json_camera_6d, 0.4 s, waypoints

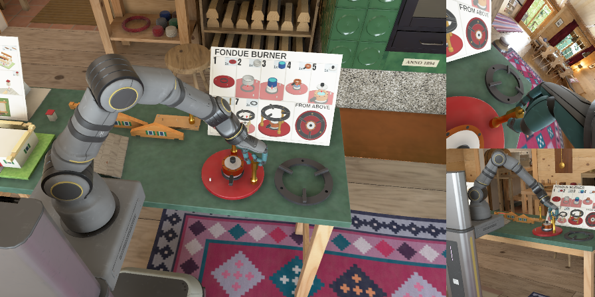R 93 40 1076, 3 68 74, 97 16 -19, 12, tips 13 21 104, 13 54 105, 5 37 62. Base. Camera 936, -3 -67 -74
{"arm": {"position": [0.093, 0.040, 1.076], "rotation": [0.242, -0.719, 0.651, 0.970, 0.157, -0.187], "gripper": 0.012, "thumb": [0.013, 0.021, 0.104], "index": [0.013, 0.054, 0.105], "middle": [0.005, 0.037, 0.062]}, "base": [0.000, 0.000, 0.000]}

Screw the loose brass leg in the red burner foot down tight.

{"arm": {"position": [0.093, 0.040, 1.076], "rotation": [0.742, -0.508, 0.437, 0.670, 0.535, -0.515], "gripper": 0.000, "thumb": [0.014, 0.034, 0.101], "index": [0.015, 0.043, 0.101], "middle": [0.005, 0.037, 0.060]}, "base": [0.000, 0.000, 0.000]}
